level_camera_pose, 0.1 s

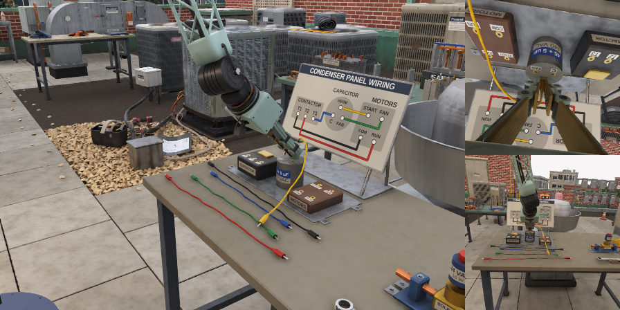R 172 421 1115, 59 71 39, -55 0 83, 11. Base. Camera 535, 0 36 93, 100 1 0
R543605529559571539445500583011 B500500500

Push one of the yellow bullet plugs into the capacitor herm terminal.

R543605529559571539445500583026
